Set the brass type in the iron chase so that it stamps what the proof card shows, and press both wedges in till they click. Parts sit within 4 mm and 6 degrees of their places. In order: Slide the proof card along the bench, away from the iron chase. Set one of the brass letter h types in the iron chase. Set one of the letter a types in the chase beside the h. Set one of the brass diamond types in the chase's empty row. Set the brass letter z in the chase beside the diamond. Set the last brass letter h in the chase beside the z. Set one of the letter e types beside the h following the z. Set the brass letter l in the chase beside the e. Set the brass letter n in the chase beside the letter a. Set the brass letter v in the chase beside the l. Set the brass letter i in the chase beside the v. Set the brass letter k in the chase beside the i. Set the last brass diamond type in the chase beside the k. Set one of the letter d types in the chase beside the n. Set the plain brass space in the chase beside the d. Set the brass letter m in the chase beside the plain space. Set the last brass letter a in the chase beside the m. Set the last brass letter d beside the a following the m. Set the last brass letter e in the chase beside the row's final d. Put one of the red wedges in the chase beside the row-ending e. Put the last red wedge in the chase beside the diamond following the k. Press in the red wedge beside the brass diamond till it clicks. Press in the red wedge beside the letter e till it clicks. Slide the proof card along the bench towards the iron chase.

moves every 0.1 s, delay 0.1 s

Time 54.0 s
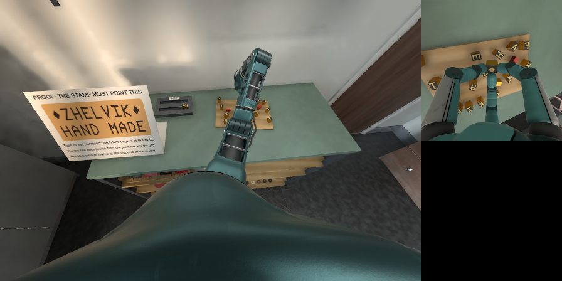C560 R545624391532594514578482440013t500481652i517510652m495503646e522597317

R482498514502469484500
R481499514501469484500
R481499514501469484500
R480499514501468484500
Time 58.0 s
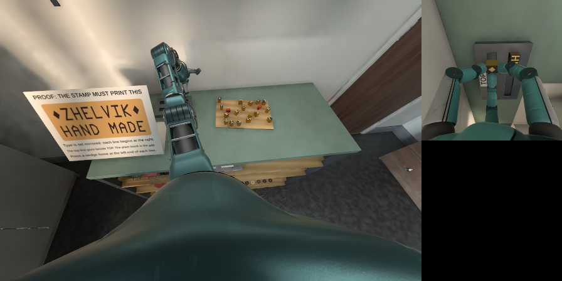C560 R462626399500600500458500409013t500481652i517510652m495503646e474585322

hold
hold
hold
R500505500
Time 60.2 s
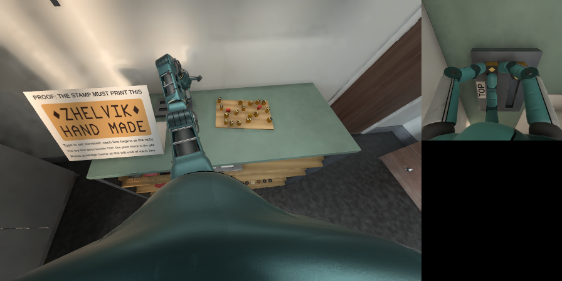C560 R464635400500600501459501409017t500479652i519511652m494503646e475590321

Rm497502500
Ri501501500m494503502
Rt500499500m492505504
Rm491505505
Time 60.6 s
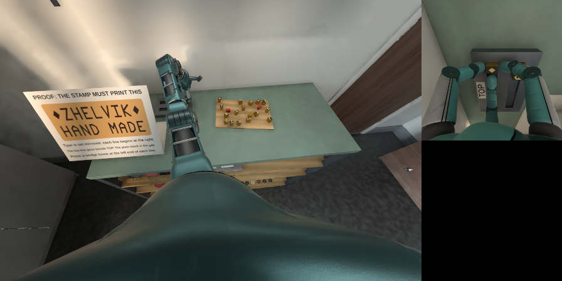C560 R464635400500600501458501409024t500476652i521512652m489506647e475590321

Rm492504504
Rm495503502
Rm497502501
hold
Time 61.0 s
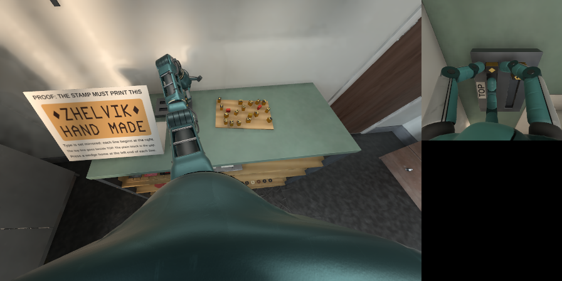C560 R464635400500600501459501409031t500476652i521512652m481511652e475590321

R500499500
R500492500m499501500
R501485500
R507480498499501499500
R516479496497503498500
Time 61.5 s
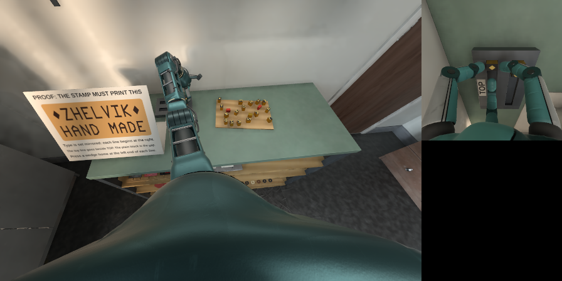C560 R464632400500600501459501409032t500476653i521512652m479512652e475589321

R530482492495506497500
R543489487492508497500
R552495483491509496500
R555497481491510496500
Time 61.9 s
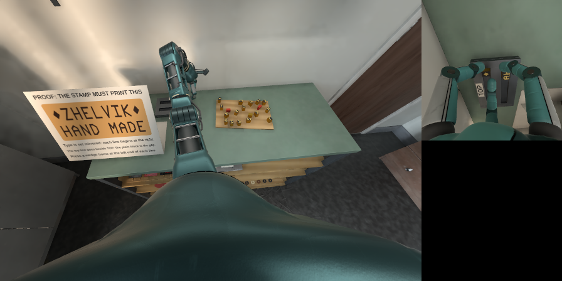C560 R475625396503600494452496413032t500476652i521512652m479512652e479588323

R555498480491510497500
R555499479491510497500
R555501477491510497500
R554501477492510497500
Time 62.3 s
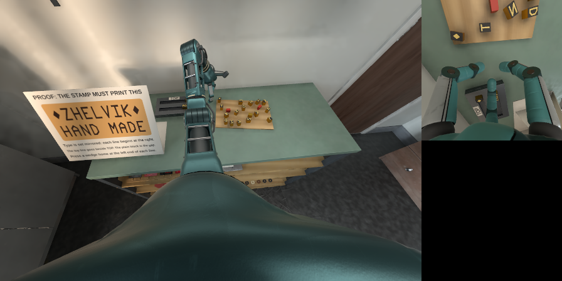C560 R499624387506598481439488421032t500476652i521512652m479512652e490591324

R555501477493510498500
R555501476493510498500
R554501475494510498500
R552500475495510497500
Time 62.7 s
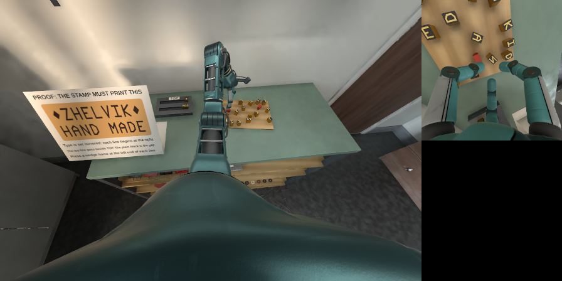C560 R522624376505595470428482433032t500476652i521512652m479512652e502594322

R548500476496510497500
R542501478497508498500
R534503482498506499500
R525507487498505499500
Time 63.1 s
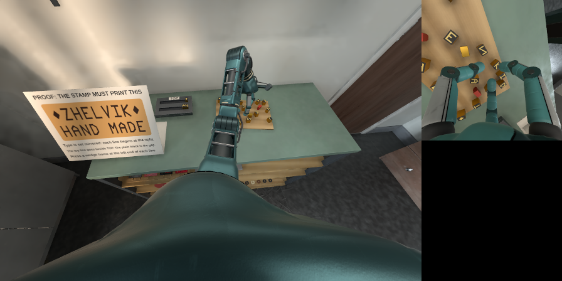C560 R542625366503593464419481445032t500476652i521512652m479512652e513597319

R513510493
R504511498
R500507500500500499500
hold
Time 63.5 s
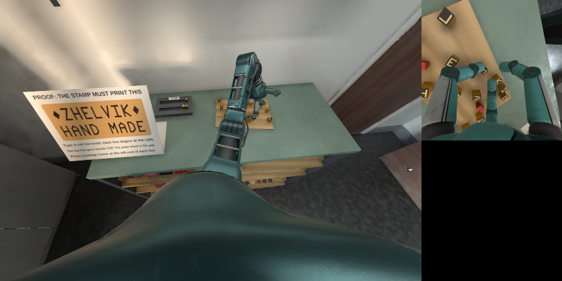C560 R549628362502592462416481449032t500476652i521512652m479512652e517599317

hold
R500500500
R500501500
R500504500500499500500
R500508500500498500500
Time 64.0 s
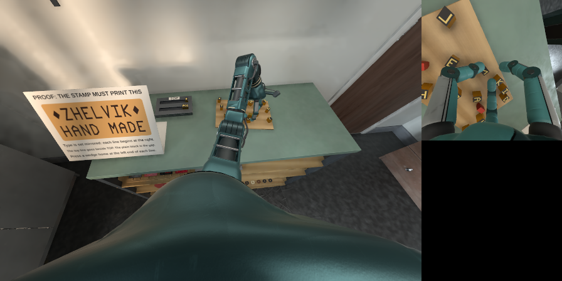C560 R549629362503593462416481449032t500476653i521512652m479512652e517599317

R500511500
R500511500501499500500
R500510500
R500508500t500503500i498499500m502499500
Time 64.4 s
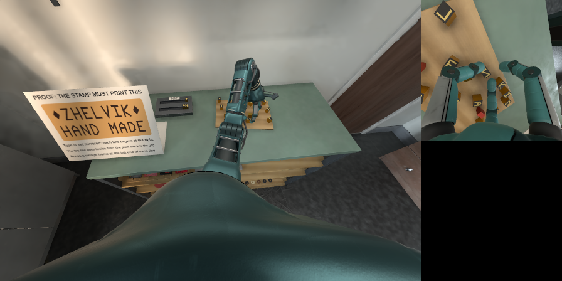C560 R549633362503593462417481447032t500476652i521512652m479512652e516601316

R500506500t500505500i496498500m504498500
Rt500505500
R500501500t500502500i496498500m504498500
Rt500502499i498499499m502499499
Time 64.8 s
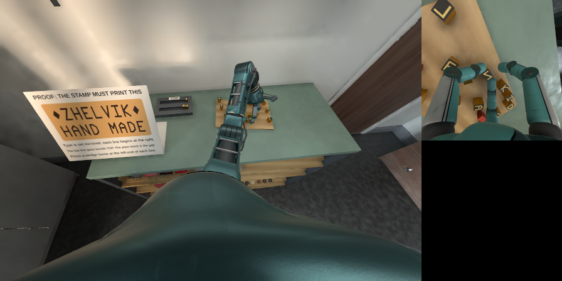C560 R549636363503593463417482447026t500479653i519511652m481511652e516603315

Rt500506497i494496496m507496496
Rt500510495i489494494m512493494
Rt500511495i489494494m513493493
hold
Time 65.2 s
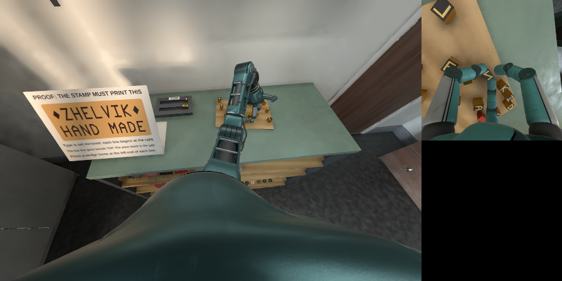C560 R549636362503593463417482447017t500481652i510506648m483510652e516603315

Rt500505499i503501502m506497498
R500496500t500504499i506504504m504497499
R500492500
R500484500m505497498
